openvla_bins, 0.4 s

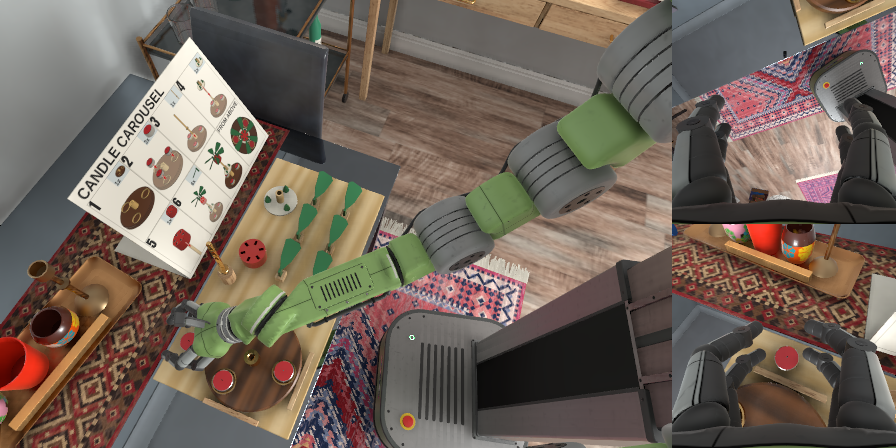R -297 216 790, -78 29 55, -3 -90 44, 45, tips 18 -31 147, 18 31 146, -18 31 146, -18 -31 146. L -52 404 572, -6 43 90, 70 -63 35, 126, tips 18 74 147, 18 -74 147, -18 -74 147, -18 74 147. Base. Camera 894, 4 -44 -90

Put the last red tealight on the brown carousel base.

126 131 139 127 130 136 92 128 128 128 128 128 128 128 128 128 128 128 128 128 128 128 128 128 128 255 128 128 128 128 128 128 128 128 128 128 128 128 128 128 128
